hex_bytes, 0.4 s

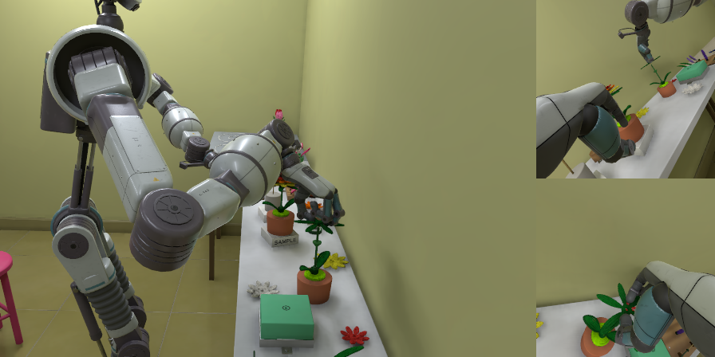R 152 476 1077, 11 99 0, 79 -8 -61, 14, tips 24 33 133, 26 81 136, 9 55 86. L -71 558 1474, 46 84 -29, -70 54 46, 16, tips 21 -33 153, 23 -83 155, 9 -54 93. Camera 692, 1 31 95, 100 -4 0

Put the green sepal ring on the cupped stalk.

8017F68127FE7E37FFE76800800800800800800800800800800801800800800800DEA800800800800800800800800800
